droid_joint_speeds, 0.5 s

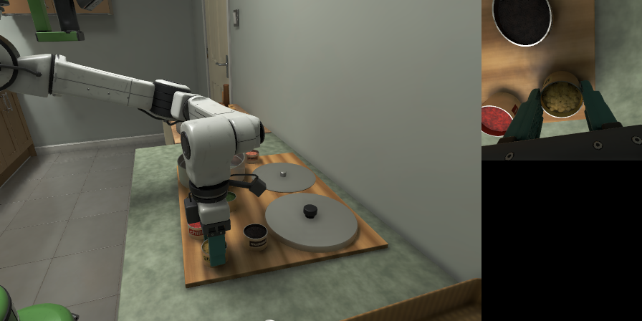R joints -19 71 89 94 -71 -92 101, 738 -243 41, 0 0 -100, 9 -100 0, 51. Torso joints 385. Base. Camera 708 -684 429, 18 89 -41, 98 -20 -2

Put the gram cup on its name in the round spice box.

[-0.02, 0.05, -0.05, 0.05, -0.05, -0.06, -0.02, 0.58, 0.000, 0.000, 0.000, 0.000]
